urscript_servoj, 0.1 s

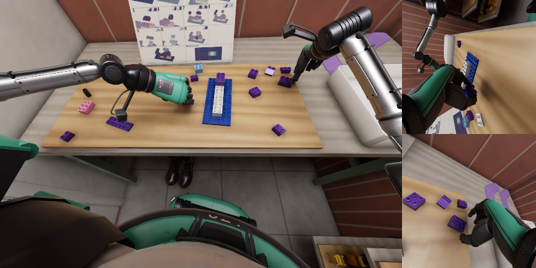R joints 60 29 -41 89 25 -85 46, 645 -185 61, 1 0 -100, 98 -22 1, 32, tips 15 14 124, 15 79 125, 6 43 74, -10 40 66, -21 39 60. L joints 75 83 -80 130 95 -32 -72, 448 170 60, 60 -8 -80, 13 99 0, 16, tips 15 -24 124, 15 -65 125, 7 -45 63, -10 -42 56, -22 -42 51. Torso joints 210. Base. Camera 141 19 420, 46 16 -87, 25 -97 -4
servoj([1.0436, 0.5089, -0.7182, 1.5489, 0.4310, -1.4910, 0.7950]) # right
rq_move(170) # right
set_thumb([0.015, 0.014, 0.124]) # right
set_index([0.015, 0.079, 0.125]) # right
set_middle([0.006, 0.043, 0.074]) # right
set_ring([-0.010, 0.040, 0.066]) # right
set_little([-0.021, 0.039, 0.060]) # right
servoj([1.3138, 1.4437, -1.4012, 2.2665, 1.6546, -0.5605, -1.2644]) # left
rq_move(213) # left
set_thumb([0.015, -0.024, 0.124]) # left
set_index([0.015, -0.065, 0.125]) # left
set_middle([0.007, -0.045, 0.063]) # left
set_ring([-0.010, -0.042, 0.056]) # left
set_little([-0.022, -0.042, 0.051]) # left
set_torso([0.210])
set_base([0.000, 0.000, 0.0000])

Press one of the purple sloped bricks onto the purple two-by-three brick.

servoj([1.0425, 0.5089, -0.7185, 1.5483, 0.4309, -1.4899, 0.7951]) # right
rq_move(171) # right
set_thumb([0.015, 0.015, 0.124]) # right
set_middle([0.006, 0.044, 0.074]) # right
set_ring([-0.010, 0.040, 0.065]) # right
servoj([1.4448, 1.3553, -1.4619, 2.1686, 1.7852, -0.7394, -1.2196]) # left
rq_move(253) # left
set_thumb([0.017, -0.046, 0.118]) # left
set_index([0.019, -0.044, 0.118]) # left
set_ring([-0.010, -0.042, 0.057]) # left
set_base([0.000, 0.000, -0.0002])
